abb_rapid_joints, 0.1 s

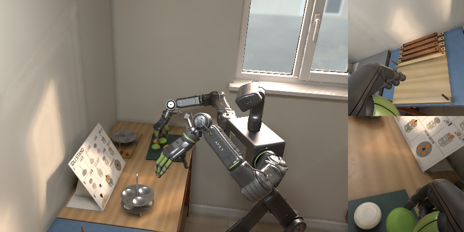R joints 87 110 -97 95 123 -58 -44, 305 -536 97, -7 16 -98, 93 36 -1, 30, tips 15 16 124, 15 77 125, 6 45 66, -10 41 59, -21 41 53. L joints 114 41 -69 91 81 -103 47, 501 202 423, 0 0 -100, -100 0 0, 96, tips 15 12 123, 21 -106 124, 4 -106 125, -13 -107 122, -28 -104 102. Torso joints 396. Base. Camera 869 1217 1194, -30 -84 -45, -94 33 3
T_ROB_R: MoveAbsJ [87.0,109.8,-96.7,95.3,123.1,-57.9,-44.5], vmax, fine, tool0;
T_ROB_R: g_MoveTo 30.3;
T_ROB_R: Set_thumb [14.9,15.7,124.0];
T_ROB_R: Set_index [14.7,77.4,125.3];
T_ROB_R: Set_middle [6.1,44.5,66.1];
T_ROB_R: Set_ring [-10.2,41.0,58.9];
T_ROB_R: Set_little [-21.5,40.7,53.3];
T_ROB_L: MoveAbsJ [114.3,41.4,-69.0,91.2,80.6,-102.7,47.1], vmax, fine, tool0;
T_ROB_L: g_MoveTo 96.0;
T_ROB_L: Set_thumb [15.1,12.0,123.1];
T_ROB_L: Set_index [21.1,-105.7,124.2];
T_ROB_L: Set_middle [4.0,-106.2,125.3];
T_ROB_L: Set_ring [-12.5,-106.9,121.5];
T_ROB_L: Set_little [-28.1,-104.4,102.2];
Set_torso [396.2];
Set_base [0.0,0.0,0.0];

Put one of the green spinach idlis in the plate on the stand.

T_ROB_R: MoveAbsJ [84.6,105.3,-92.9,102.2,117.4,-53.1,-31.8], vmax, fine, tool0;
T_ROB_R: g_MoveTo 15.0;
T_ROB_R: Set_thumb [15.2,21.6,123.5];
T_ROB_R: Set_index [15.2,71.9,124.8];
T_ROB_R: Set_middle [6.1,44.5,66.0];
T_ROB_R: Set_ring [-10.0,40.9,59.5];
T_ROB_R: Set_little [-20.9,40.1,53.8];
T_ROB_L: MoveAbsJ [114.3,41.3,-69.0,91.2,80.6,-102.7,47.1], vmax, fine, tool0;
Set_base [0.0,-0.1,0.0];
